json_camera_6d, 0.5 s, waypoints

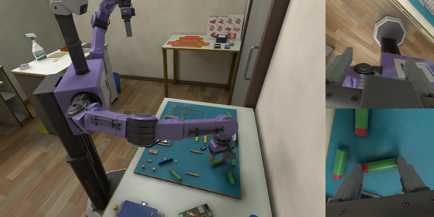R 254 233 810, 5 81 59, -95 22 -22, 61. L -186 -418 974, 5 81 59, 19 57 -80, 94. Base. Camera 723, -5 -81 -59
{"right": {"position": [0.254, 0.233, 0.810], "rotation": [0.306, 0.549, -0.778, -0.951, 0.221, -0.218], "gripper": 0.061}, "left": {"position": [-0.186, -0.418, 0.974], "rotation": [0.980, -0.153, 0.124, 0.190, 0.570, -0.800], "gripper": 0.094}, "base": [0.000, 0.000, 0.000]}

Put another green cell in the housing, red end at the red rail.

{"right": {"position": [0.200, 0.168, 0.824], "rotation": [0.177, 0.574, -0.800, -0.983, 0.146, -0.113], "gripper": 0.052}, "left": {"position": [-0.186, -0.418, 0.974], "rotation": [0.980, -0.154, 0.124, 0.190, 0.570, -0.799], "gripper": 0.094}, "base": [0.000, 0.000, 0.000]}
